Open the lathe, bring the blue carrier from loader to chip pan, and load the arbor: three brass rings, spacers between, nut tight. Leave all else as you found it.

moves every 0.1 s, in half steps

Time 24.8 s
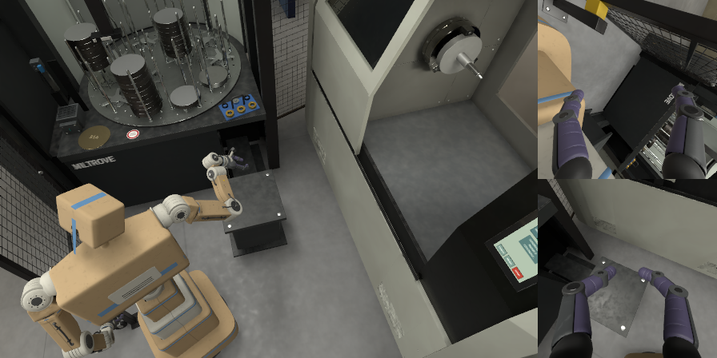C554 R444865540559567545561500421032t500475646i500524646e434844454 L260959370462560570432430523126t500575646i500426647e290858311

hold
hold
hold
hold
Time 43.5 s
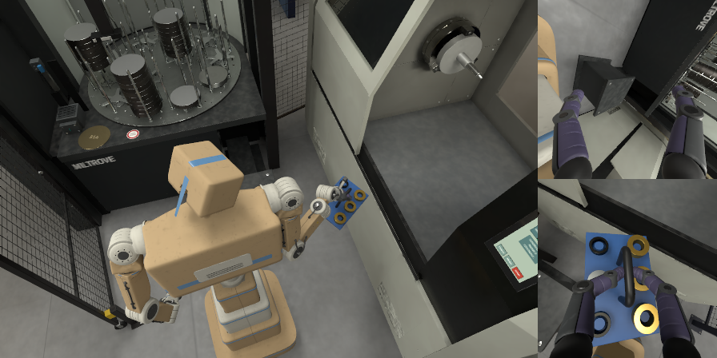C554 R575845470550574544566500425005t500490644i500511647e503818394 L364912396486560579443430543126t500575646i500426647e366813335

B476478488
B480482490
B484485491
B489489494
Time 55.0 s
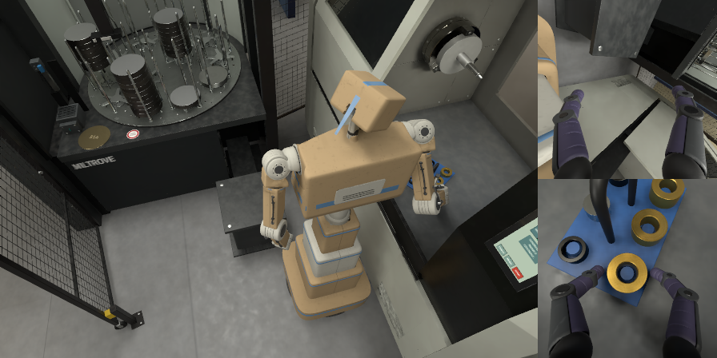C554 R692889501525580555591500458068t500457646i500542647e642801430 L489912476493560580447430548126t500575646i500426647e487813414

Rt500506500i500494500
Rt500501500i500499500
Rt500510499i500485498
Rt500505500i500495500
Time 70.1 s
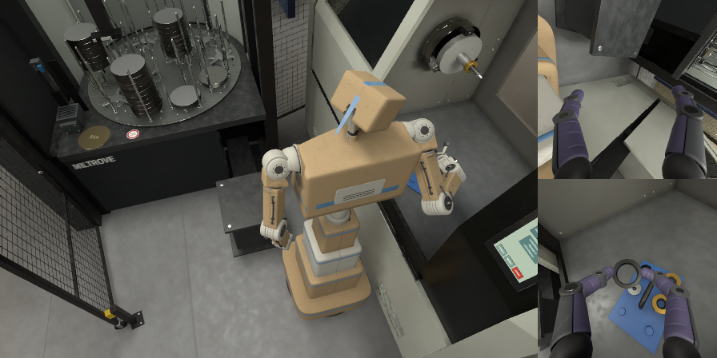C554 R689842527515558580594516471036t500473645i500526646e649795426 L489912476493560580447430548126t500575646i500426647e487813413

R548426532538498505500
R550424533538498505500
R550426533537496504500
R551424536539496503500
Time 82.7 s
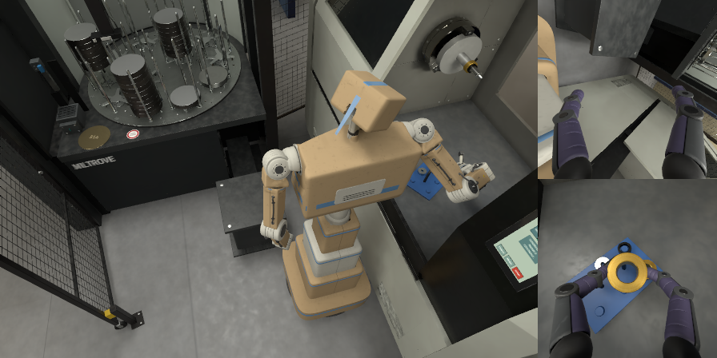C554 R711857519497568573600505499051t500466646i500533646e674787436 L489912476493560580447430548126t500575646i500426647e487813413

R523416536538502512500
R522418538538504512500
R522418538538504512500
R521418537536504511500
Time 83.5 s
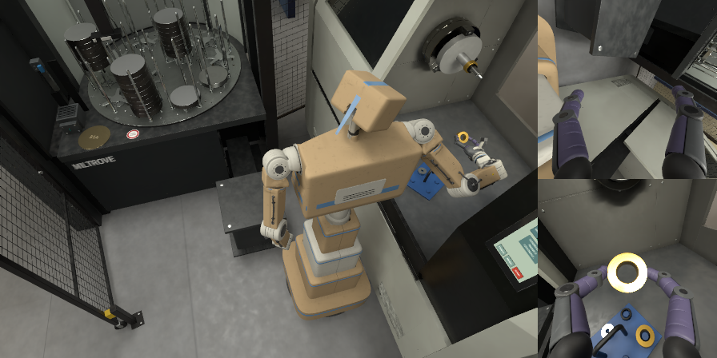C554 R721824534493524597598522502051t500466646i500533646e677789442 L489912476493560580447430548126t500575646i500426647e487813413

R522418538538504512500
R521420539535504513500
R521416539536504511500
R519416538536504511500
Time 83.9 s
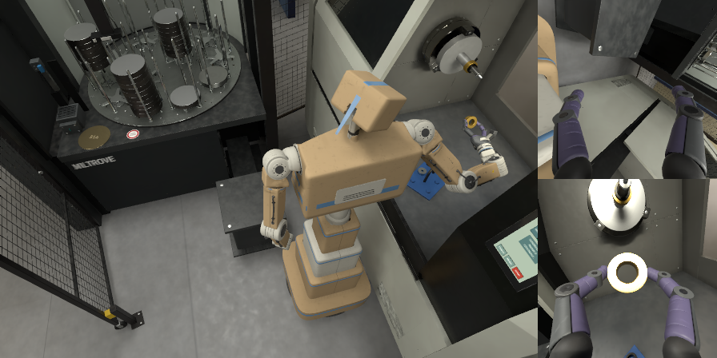C554 R727805543495493600595530507051t500466646i500533646e678793449 L489912476493560580447430548126t500575646i500426647e487813413

R521420537536504511500
R519418538536504511500
R521416539538504512500
R521418539537504514500
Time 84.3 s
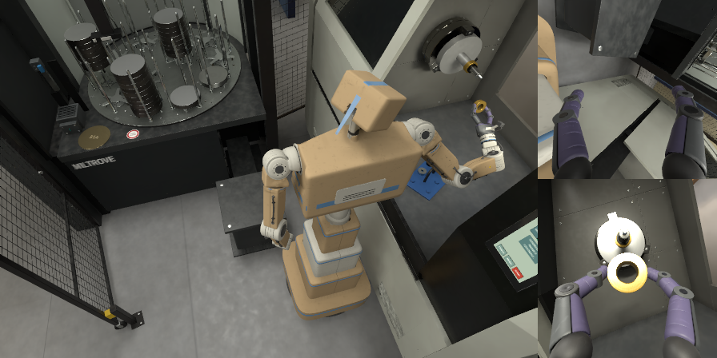C554 R732787551499467594592536513051t500466646i500533646e679797459 L489912476493560580447430548126t500575646i500426647e487813413

R520416541536504511500
R517420542535504510500
R510432551530504509500
R500448562521502508500
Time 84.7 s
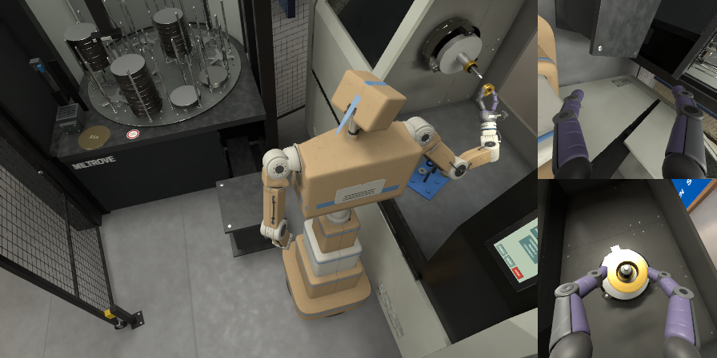C554 R736772560505446584590539520051t500466646i500533646e680800473 L489912476493560580447430548126t500575646i500426647e487813413

R491468565511502505500
R486486554
R491496530
R493496510
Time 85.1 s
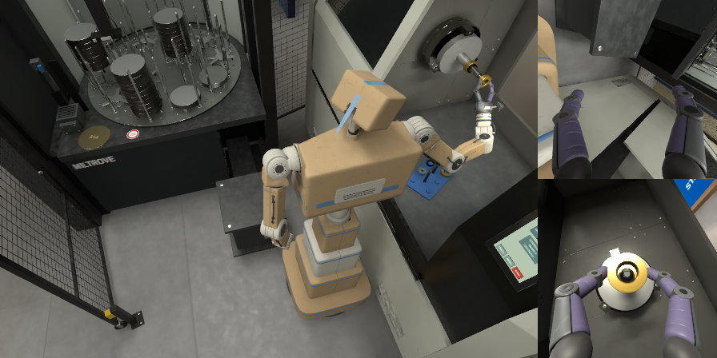C554 R734770570506444582589540520051t500466646i500533646e679800482 L489912476493560580447430548126t500575646i500426647e487813413

R496496499
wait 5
R497496498
hold
hold
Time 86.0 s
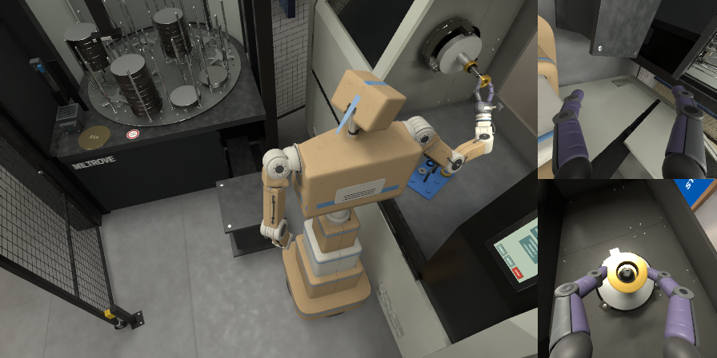C554 R734770570506444583589540520051t500466646i500533646e679800482 L489912476493560580447430548126t500575646i500426647e487813413

hold
R493492517
R491492533
R491492537501500498500
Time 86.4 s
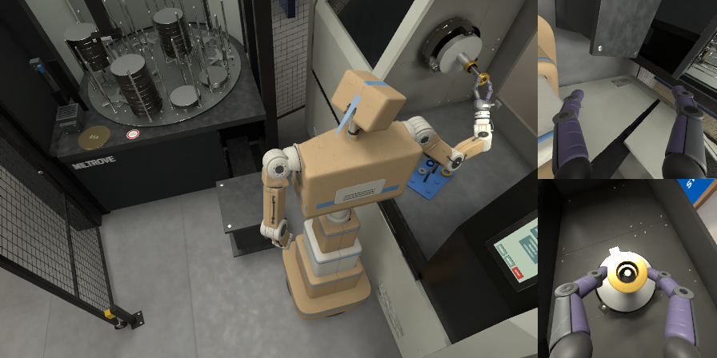C554 R733770574506444582589540521051t500466646i500533646e679800485 L489912476493560580447430548126t500575646i500426647e487813413

R491494530
R489494529
R488496534
R486494544
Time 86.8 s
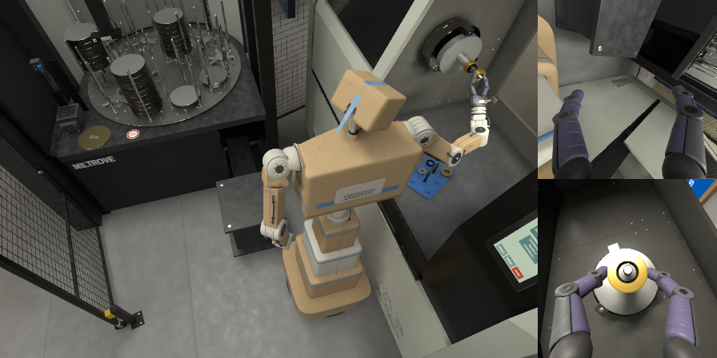C554 R732770581506443582590539521051t500466646i500533646e680799490 L489912476493560580447430548126t500575646i500426647e487813413

R485494548
R487494542
R489494529
R494494513
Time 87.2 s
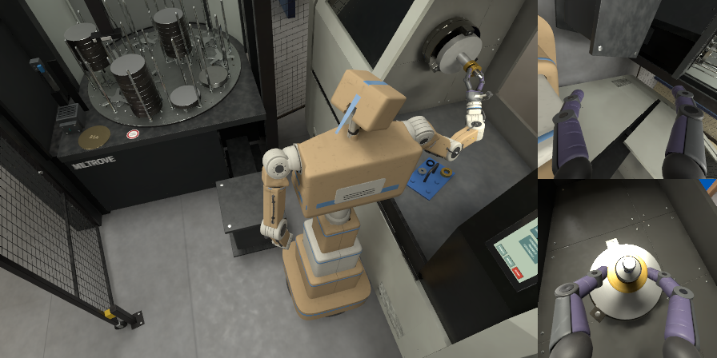C554 R730770589506443582590539521051t500466646i500533646e680797496 L489912476493560580447430548126t500575646i500426647e487813413

hold
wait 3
R496496499t500518496i500472492
Rt500499500i500499500
R497496498t500498500i500502500
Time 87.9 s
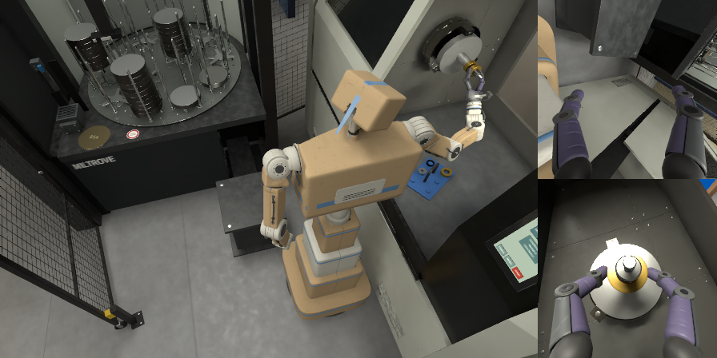C554 R730770589506443582590539521054t500465646i500535647e680797496 L489912476493560580447430548126t500575646i500426647e487813413

Rt500496500i500503500
R498496496t500493500i500507500
R499498492t500492500i500507500
R497514473t500496500
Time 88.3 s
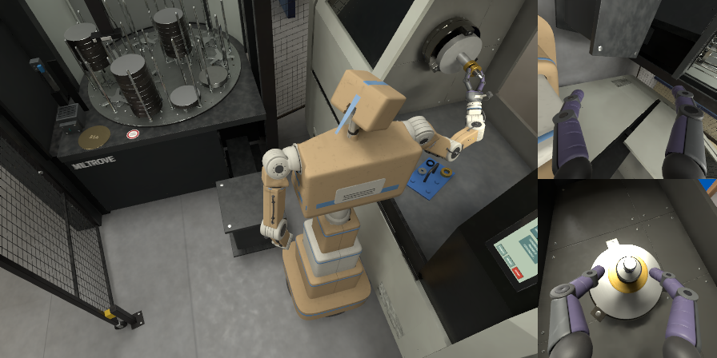C554 R730770588506443582590539521068t500457646i500541647e680797495 L489912476493560580447430548126t500575646i500426647e487813413

R494532454499500502500t500505500i500495500
R488550438495504504500t500511499i500485498
R484562432488508506500t500504500i500496500e457550433
R481560447483514510500t500507500i500490499e441552438
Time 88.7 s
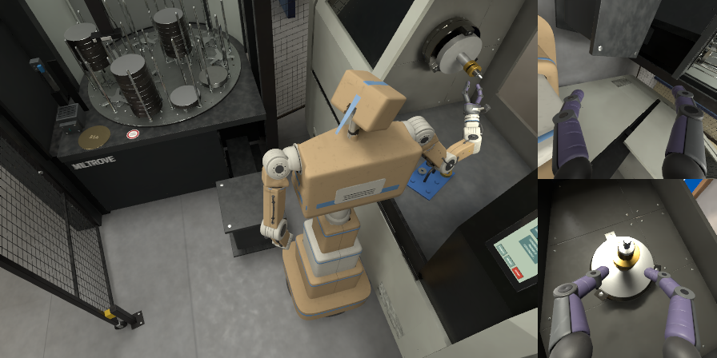C554 R728780577510448585589542516051t500465645i500533646e674805485 L489912476493560580447430548126t500575646i500426647e487813413

R479558463476520513500t500499501i500503501e430550453
R479556475474522513500
R479552481474522513500
R479554481472522515500
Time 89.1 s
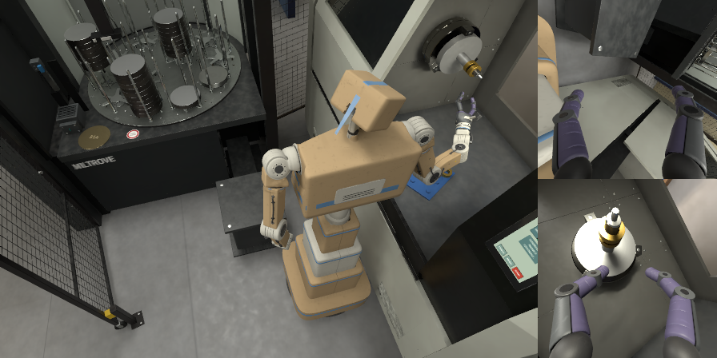C554 R725794571529468590584553491054t500464646i500535647e659814477 L489912476493560580447430548126t500575646i500426647e487813413

R481552482472522515500
R479554481472522515500
R479552481474520513500
R478552482472522515500
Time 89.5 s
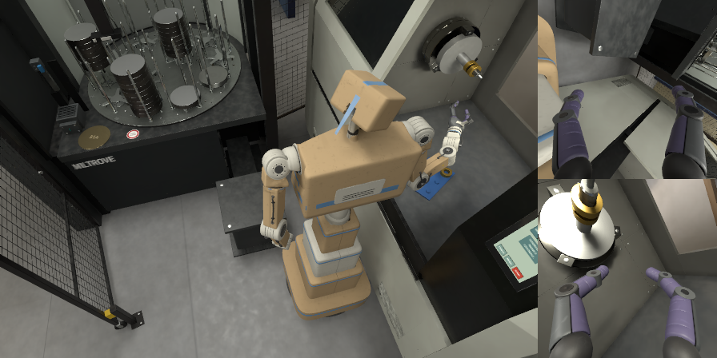C554 R721807567546491588575557467055t500464646i500535647e645818473 L489912476493560580447430548126t500575646i500426647e487813413

R480552483472522515500
R480552483472522515500
R481552482472522515500
R482552484472522515500
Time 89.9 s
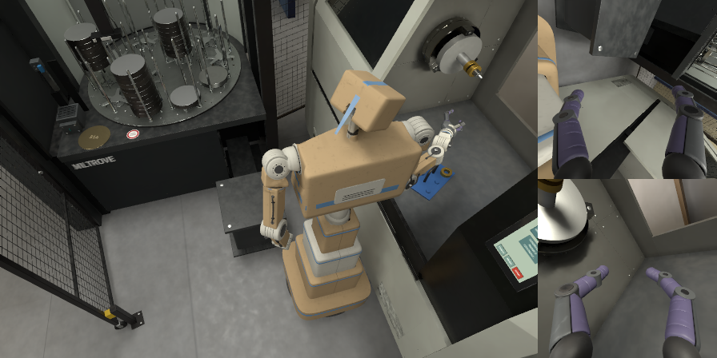C554 R718819563559513579562556445055t500464646i500535647e633820474 L489912476493560580447430548126t500575646i500426647e487813413

R483554483472522515500
R483554483472522515500
R483554483472522515500
R482552484472522515500
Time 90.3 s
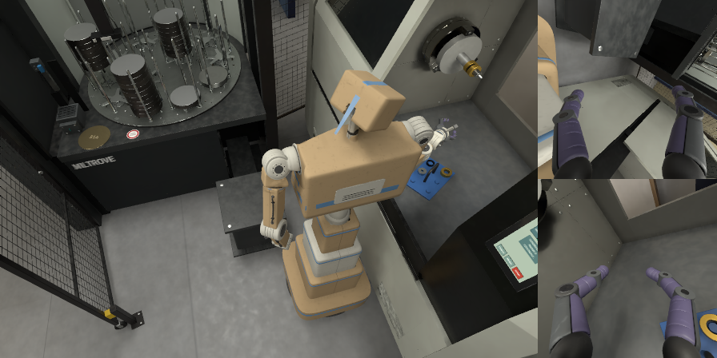C554 R715830559567532567548550428055t500464646i500535647e623820479 L489912476493560580447430548126t500575646i500426647e487813413

R482554484472522515500
R484556484471524514500
R484554484471524514500
R484556484470524515500
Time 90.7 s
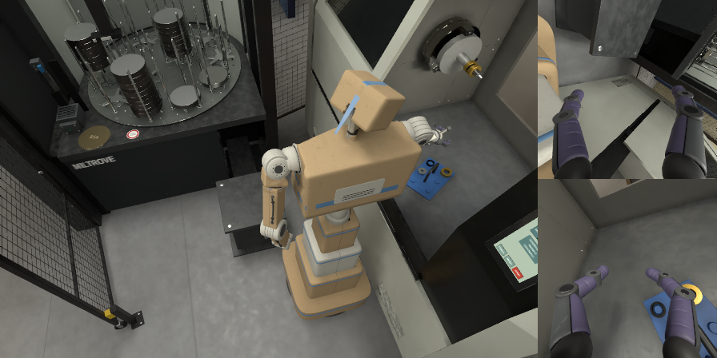C554 R711844555572553545529536411055t500464646i500535647e614818490 L489912476493560580447430548126t500575646i500426647e487813413

R484556484471524516500
R486554482471524516500
R486554482470524515500
R487554484471524514500
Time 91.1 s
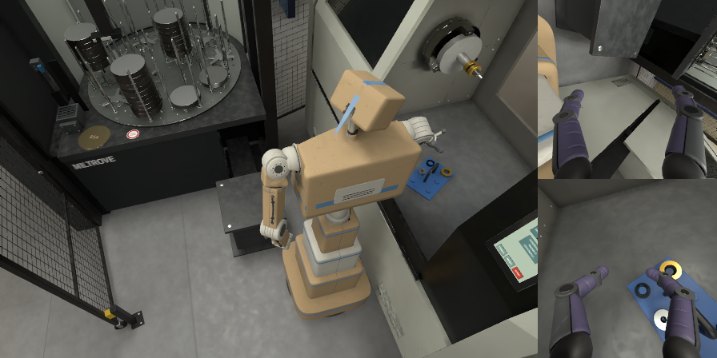C554 R708857551570568521511520403055t500464646i500535647e613814502 L489912476493560580447430548126t500575646i500426647e487813413

R487556484471522514500
R490558483472522515500
R489560485475520514500
R493558490484512508500
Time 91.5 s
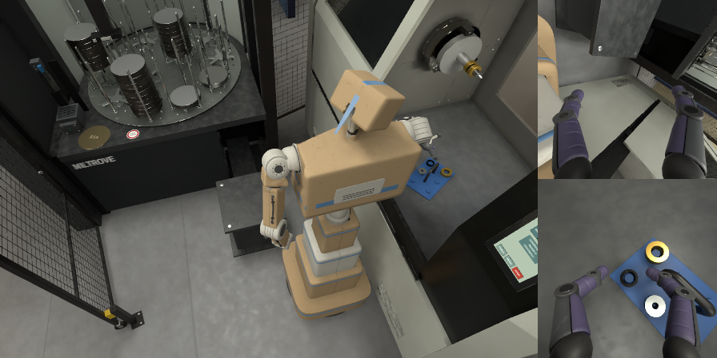C554 R705868548566575500497504400055t500464646i500535647e618810513 L489912476493560580447430548126t500575646i500426647e487813413

R497550493
R498530496499502502500
R498510496
hold
hold
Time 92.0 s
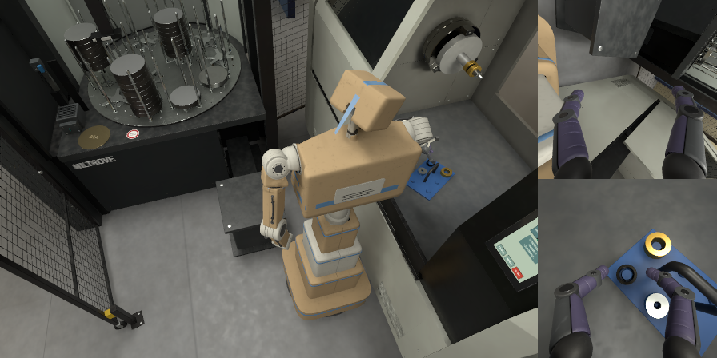C554 R705876548564577496494500400055t500464646i500535647e621810515 L489912476493560580447430548126t500575646i500426647e487813413

hold
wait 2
R504496498
R505496496
hold
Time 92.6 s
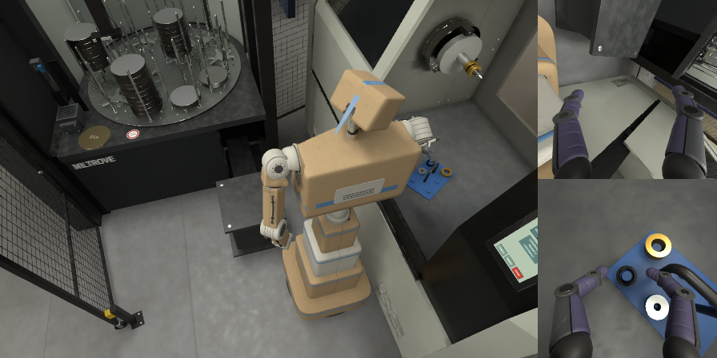C554 R705876547564577496494500400055t500464646i500535647e621810515 L489912476493560580447430548126t500575646i500426647e487813413

hold
hold
R501518498
R503538500
R501546498
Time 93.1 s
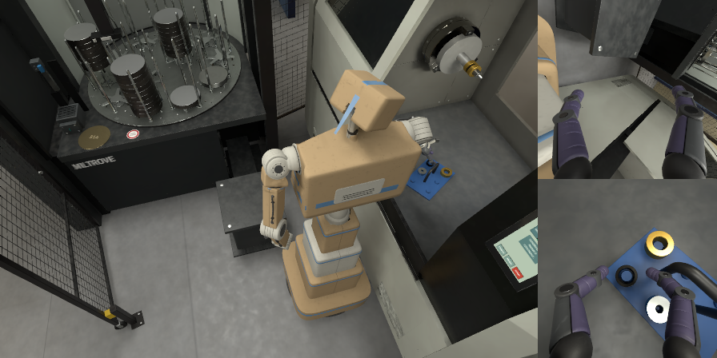C554 R706880548564576496494500400055t500464646i500535647e623810515 L489912476493560580447430548126t500575646i500426647e487813413

R501544498500500500500
R501540498
R500534497
R498518499
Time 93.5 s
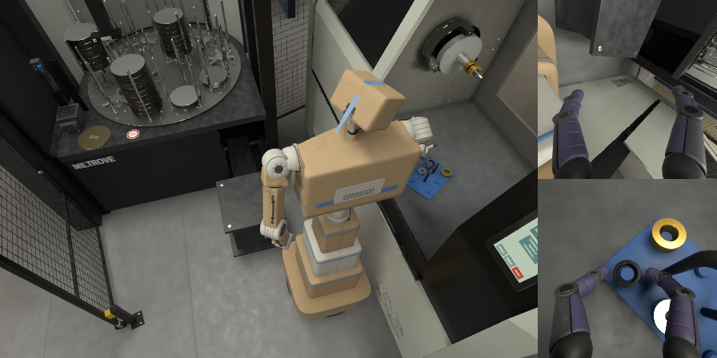C554 R706889548564576496494500400055t500464646i500535647e627810515 L489912476493560580447430548126t500575646i500426647e487813413

hold
hold
R500498497t500506500i500494500
Rt500503500i500498500
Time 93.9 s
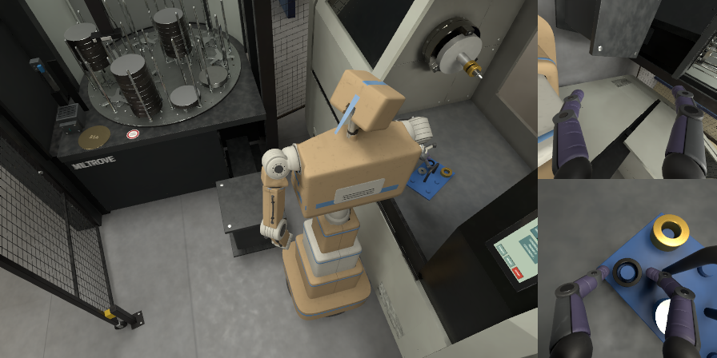C554 R706890547564576496494500400051t500467646i500534647e628810515 L489912476493560580447430548126t500575646i500426647e487813413

Rt500510498i500485497
Rt500522493i500467489
Rt500534486i500452477
Rt500533485i500455476
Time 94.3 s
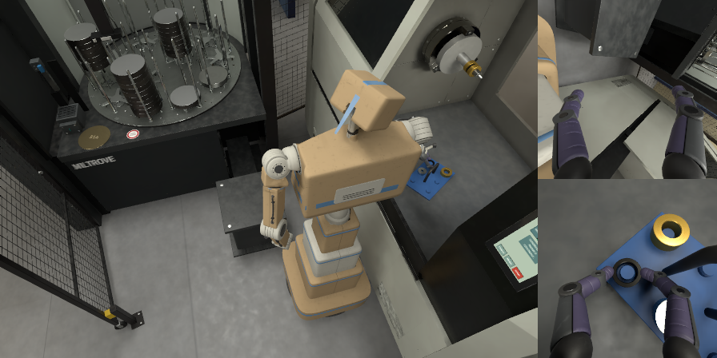C554 R706890548564577496494500400037t500472645i500526645e628810515 L489912476493560580447430548126t500575646i500426647e487813413

Rt500535485i500454476
Rt500534485
Ri500454475
hold
hold
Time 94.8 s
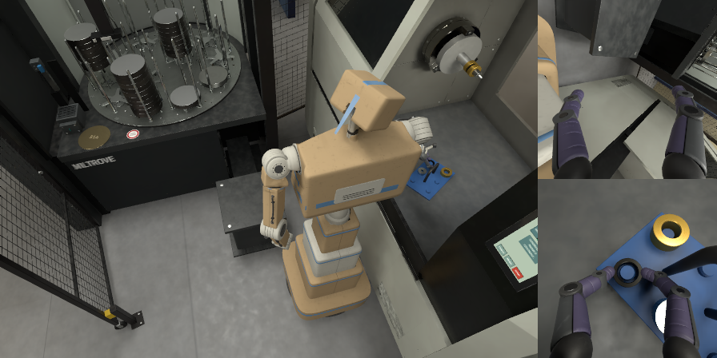C554 R706890548564576496494500400037t500474645i500527645e628810515 L489912476493560580447430548126t500575646i500426647e487813413

R500468497
R500440497
R498418499
R501408498501500498500e473500493
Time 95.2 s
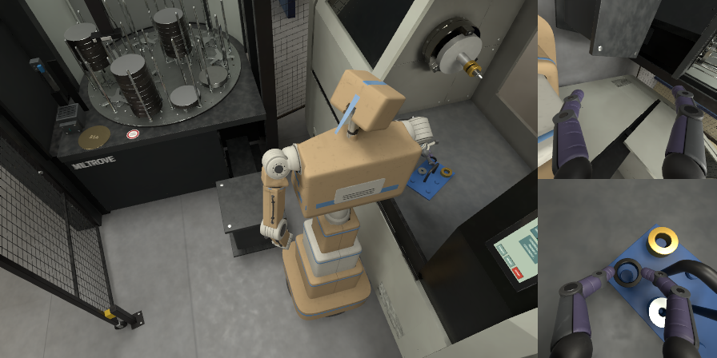C554 R706880547564577496494500400037t500474645i500527645e623810515 L489912476493560580447430548126t500575646i500426647e487813413

R506406499509494494500
R510410500517488490500
R517418500522484486500
R519428501526480484500
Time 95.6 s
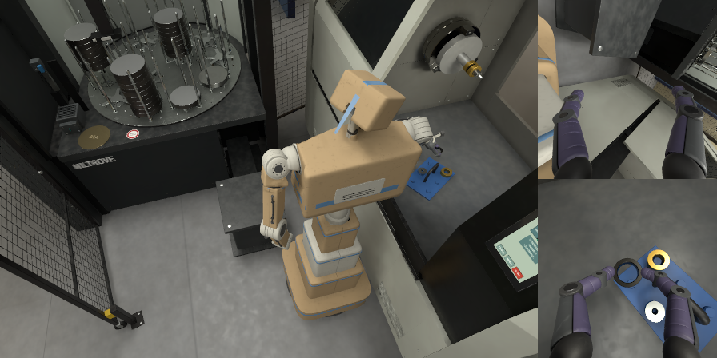C554 R708863548567574507500509400037t500474645i500527645e617812508 L489912476493560580447430548126t500575646i500426647e487813413

R520432502529478484500
R519434501529480484500
R520436499529480484500
R522436501529478484500
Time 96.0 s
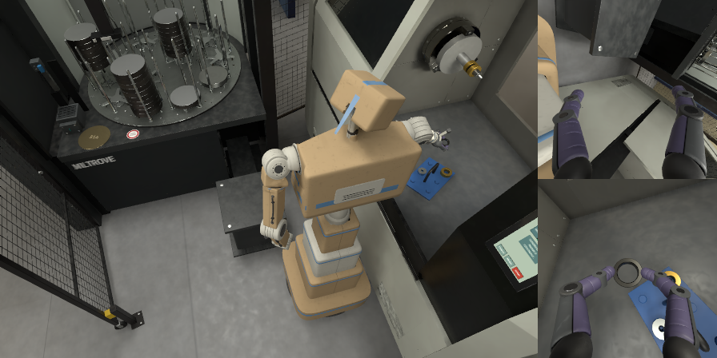C554 R713847550573560533519529406037t500474645i500527645e614816496 L489912476493560580447430548126t500575646i500426647e487813414

R520434502529476484500
R520434502529478484500
R520436502529478484500
R520438502532478483500
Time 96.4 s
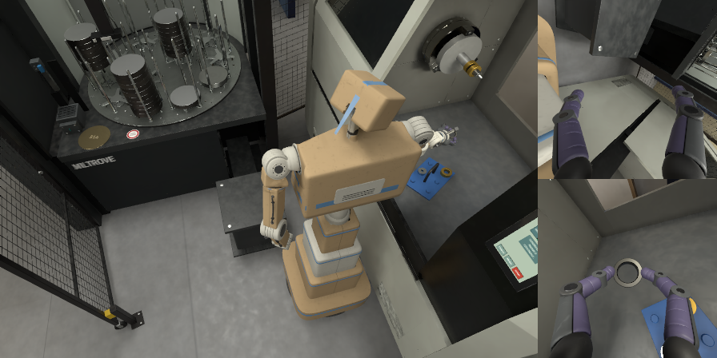C554 R716835551572545552535542416037t500474645i500527645e619819482 L489912476493560580447430548126t500575646i500426647e487813414

R519438504532476483500
R521436505530476485500
R521436505530476485500
R521436505530476485500
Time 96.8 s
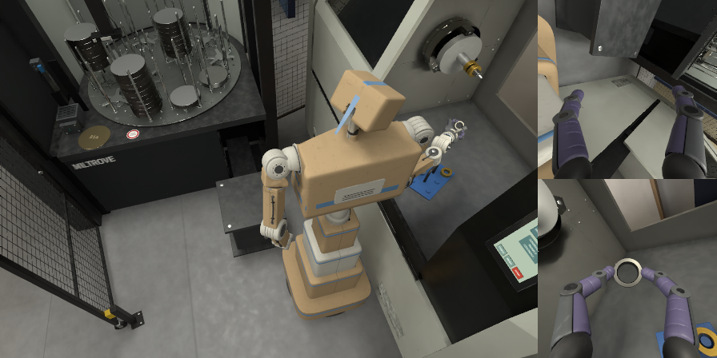C554 R721820552565521573554554435037t500474645i500527645e629820472 L489912476493560580447430548126t500575646i500426647e487813414

R521434505530476485500
R521434505530476485500
R521436505529478484500
R523436506529478484500
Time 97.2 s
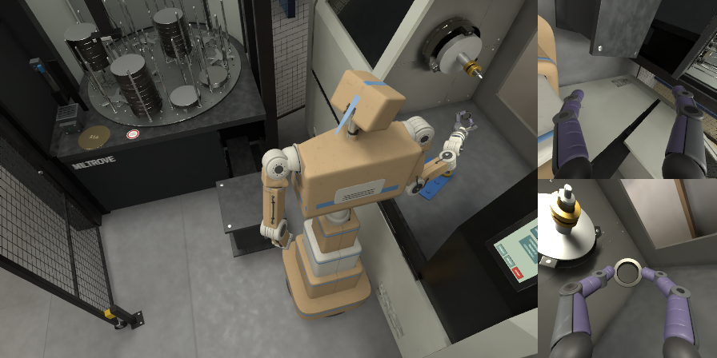C554 R725806554553498585570558458037t500474645i500527645e641818467 L489912476493560580447430548126t500575646i500426647e487813414

R523436506529478484500
R521436505528478485500
R520436507528478485500
R521432508529480484500
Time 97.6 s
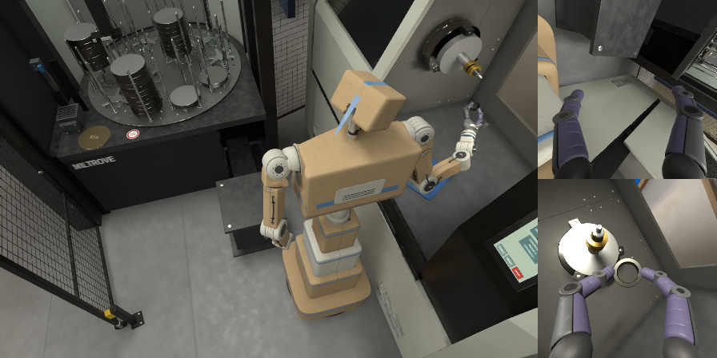C554 R730793555538475589581556482037t500474645i500527645e654815467 L489912476493560580447430548126t500575646i500426647e487813414

R521434508529480484500
R520436507529478484500
R519436508529478484500
R518436513528480485500
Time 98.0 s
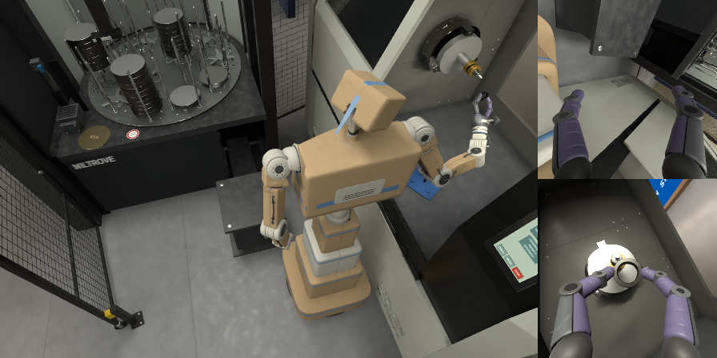C554 R734779557519453586588547506037t500474645i500527645e669808471 L489912476493560580447430548126t500575646i500426647e487813414

R510444527523484489500
R503454544519488491500
R492474553511492495500
R487488552
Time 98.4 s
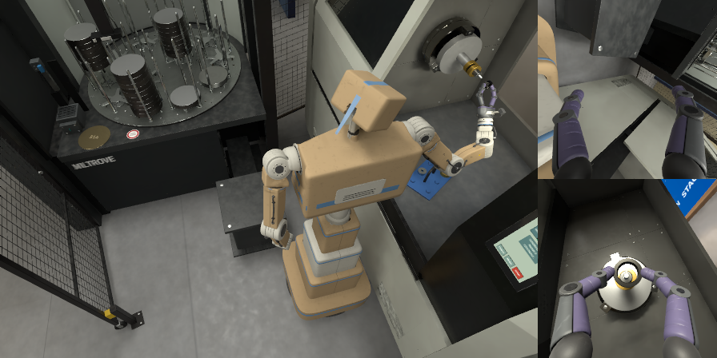C554 R736770563508441580589540520037t500474645i500527645e679801480 L489912476493560580447430548126t500575646i500426647e487813414

R488496534
R494494513498502499500
hold
R498496496
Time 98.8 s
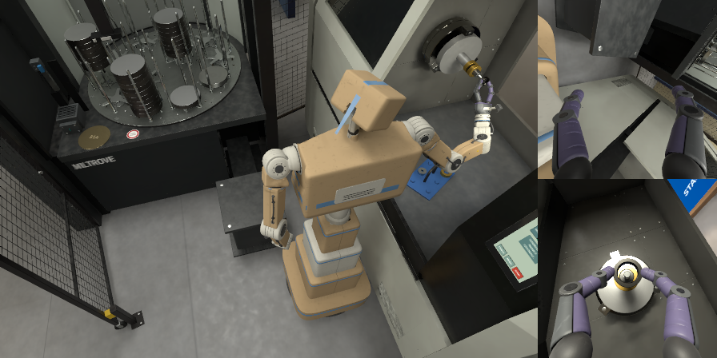C554 R735770569508441580590539520037t500474645i500527645e678801483 L489912476493560580447430548126t500575646i500426647e487813414

hold
hold
Rt500532486i500453474
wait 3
R496496499
R494496501
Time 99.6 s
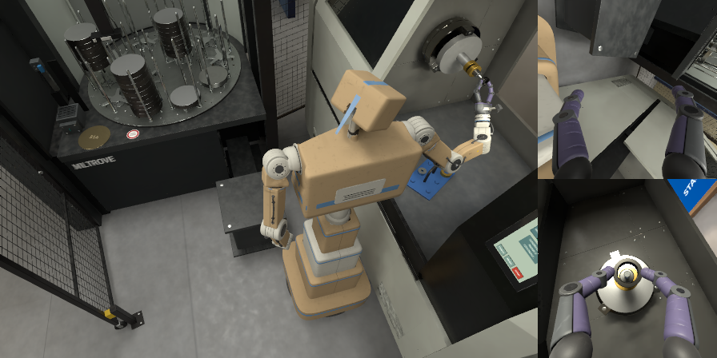C554 R734770569508441580590539520037t500474645i500527645e678801483 L489912476493560580447430548126t500575646i500426647e487813414

hold
R496498499
hold
hold
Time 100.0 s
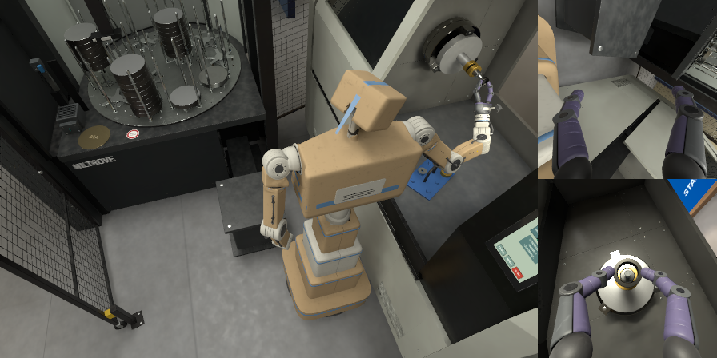C554 R734770569508441580590539520037t500474645i500527645e678801483 L489912476493560580447430548126t500575646i500426647e487813414

R492494521
R490492542
R489492544
R490496535
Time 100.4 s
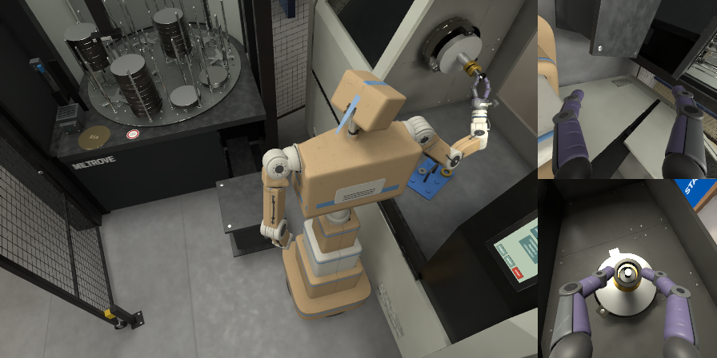C554 R733770576508441580590539520037t500474645i500527645e678800487 L489912476493560580447430548126t500575646i500426647e487813414

R488496534
R489496536
R490496535
R490496527
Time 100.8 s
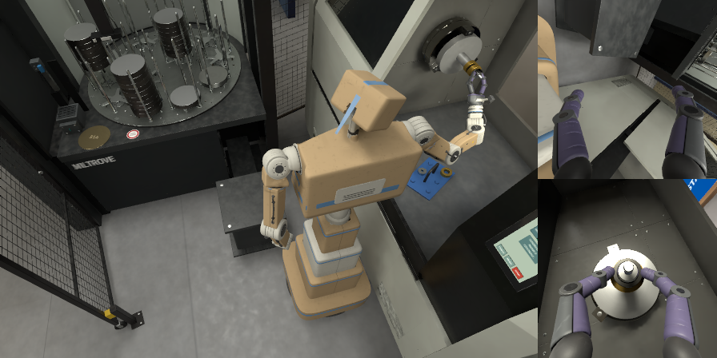C554 R731770584508441580590539520037t500474645i500527645e679799492 L489912476493560580447430548126t500575646i500426647e487813414

R491496516
hold
hold
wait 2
R497496500500498500500t500517495i500473491
